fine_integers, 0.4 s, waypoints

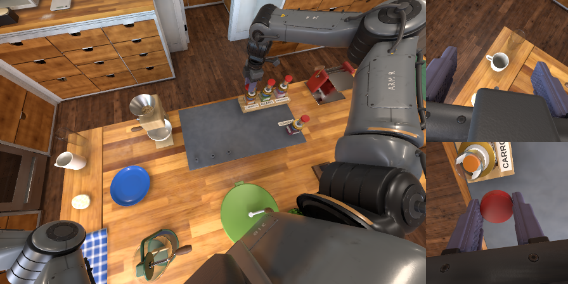R 492 -511 1123, -2 -4 -100, -90 43 0, 38. L 685 472 1422, 71 0 -70, 0 -100 0, 94. Base. Head -39 69. Camera 203 -35 1690, 28 -23 -93, -63 -77 0
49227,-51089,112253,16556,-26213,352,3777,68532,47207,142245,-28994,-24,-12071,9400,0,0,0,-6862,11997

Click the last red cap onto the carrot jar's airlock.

49510,-56269,112742,16756,-26540,33,2797,68523,47221,142286,-28991,-27,-12065,9400,2,7,-4,-6864,11998
